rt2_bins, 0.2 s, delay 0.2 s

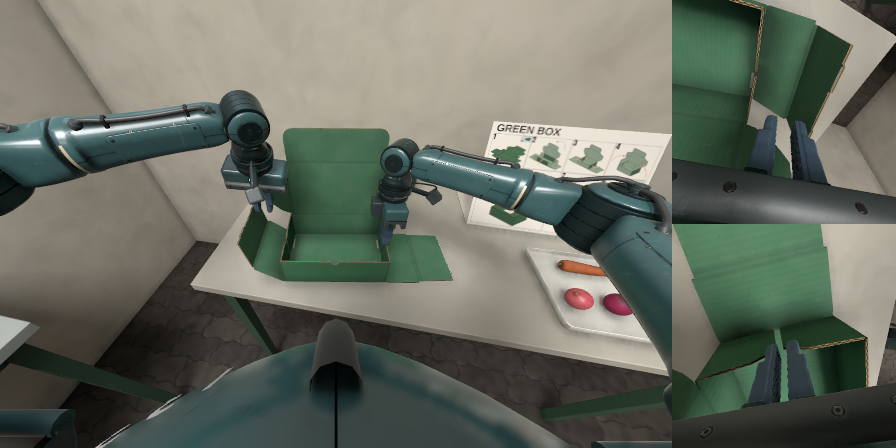R 487 -124 82, -11 0 -99, -99 0 11, 8. L 496 164 178, 20 13 -97, -2 99 13, 16. Base. Head 0 45. Camera 109 1 505, 71 0 -71, 0 -100 0

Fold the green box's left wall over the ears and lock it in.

0 128 128 128 128 128 128 231 129 156 112 85 140 120 210 128 128 128 128 128
